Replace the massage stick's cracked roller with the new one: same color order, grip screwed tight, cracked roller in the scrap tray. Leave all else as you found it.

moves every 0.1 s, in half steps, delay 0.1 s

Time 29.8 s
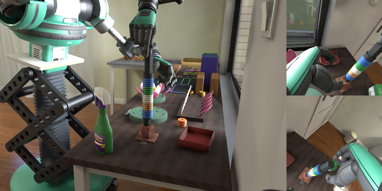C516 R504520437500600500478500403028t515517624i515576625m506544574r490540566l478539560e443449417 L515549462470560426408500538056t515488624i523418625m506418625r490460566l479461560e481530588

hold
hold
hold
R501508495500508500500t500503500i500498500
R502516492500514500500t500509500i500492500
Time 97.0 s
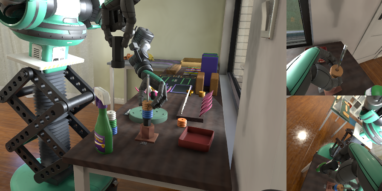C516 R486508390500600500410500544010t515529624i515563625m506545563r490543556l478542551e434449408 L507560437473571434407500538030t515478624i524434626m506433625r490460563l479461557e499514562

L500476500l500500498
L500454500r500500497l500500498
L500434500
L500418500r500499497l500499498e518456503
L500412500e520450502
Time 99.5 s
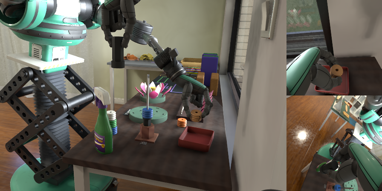C516 R486508390500600500410500544010t515529624i515563625m506545563r490543556l478542551e434449408 L547568428500586448400499499030t515478624i524434626m506433625r490458556l478459551e495507531

L498516501
hold
hold
hold
L500510500
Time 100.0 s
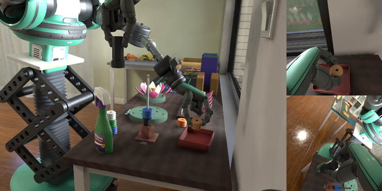C516 R486508390500600500410500544010t515529624i515563625m506545563r490543556l478542551e434449408 L547572427501586448400500498030t515478624i524434626m506433625r490458556l478459551e495508530

L499524498
L498542497
L498554497
L500552500
L498544501
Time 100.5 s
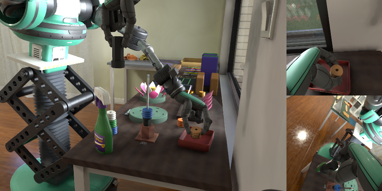C516 R486508390500600500410500544010t515529624i515563625m506545563r490543556l478542551e434449408 L547582427500586448400500498030t515478624i524434626m506433625r490458556l478459551e489513525

L500528500
L500518500
L501510502
hold
L498506501
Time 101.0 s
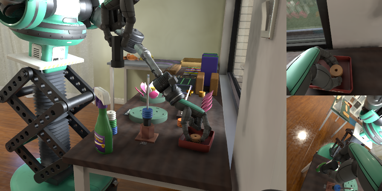C516 R486507390500600500410500544010t515529624i515563625m506545563r490543556l478542551e434449408 L547586427501585448400500498030t515478624i524434626m506433625r490458556l478459551e487514523

hold
hold
L498504501503498501500t501486497i499508498m500505498
L498502501t500495499i500503499m500502499
Lt500501500i500499500m500499500
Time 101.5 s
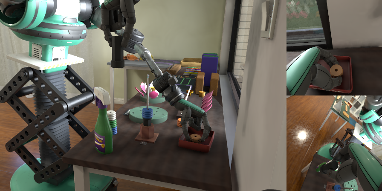C516 R486508390500600500410500544010t515529624i515563625m506545563r490543556l478542551e434449408 L547586427501586449400500498031t515479624i524434626m506433625r490458556l478459551e487514523

L501502502500500500500t500501500i500499500m500499500
Lt500502500i499498500m500498500
Lt500502500i500498500m500497500
L498488501t500505500i500493500m500493500r500501501l500501501
L498474501i500492500m500492500r500503503l501502503
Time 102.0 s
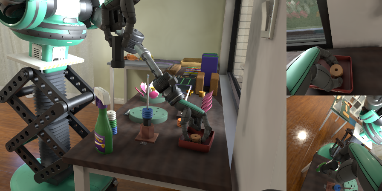C516 R486508390500600500410500544010t515529624i515563625m506545563r490543556l478542551e434449408 L547586427501586449400500498038t515482624i524430626m506429625r490458556l478459551e487514523

L500452500t500501500r500501506l501501505e529478523
L499438503t500498500m500498500r500501505l500501504e535472528
L492442514500494500500e534476538
L482458529500488500500r500500502l500500502
L471480549500478500500r500500502
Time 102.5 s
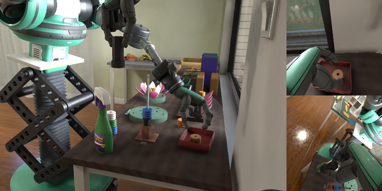C516 R486508390500600500410500544010t515529624i515563625m506545563r490543556l478542551e434449408 L545573430504586449400500494044t516483624i524424626m506424625r490460562l478461556e495510532

L460496567500470500500l501500502
L452508581497466499500r500500502
L448510585497462499500r500500502l500500502e505522557
L449514584499460498500e500520544
L454514577499460498500e496520533
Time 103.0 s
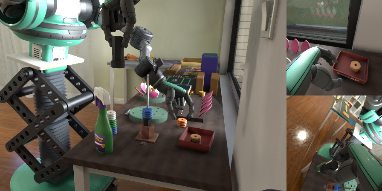C516 R486507390500600500410500544010t515529624i515563625m506545563r490543556l478542551e434449408 L534574449520585451407501464044t516482624i524424626m506424625r491460565l478461559e497514546

L462514570499460498500
L468512565500460500500
L475512556500460500500
L480512550497458499500
L486514545499458498500
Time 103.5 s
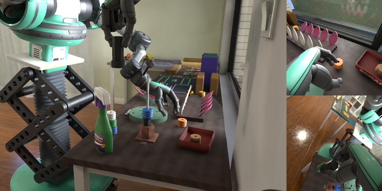C516 R486508390500600500410500544010t515529624i515563625m506545563r490543556l478542551e434449408 L527577465537584459425501434044t516482624i524424626m506424625r491460566l478461559e494520550

L491512540499460498500e486516487
L494510533500464500500
L494510529500470500500
L496508521500478500500e482524497
L498502513500486500500e483522498
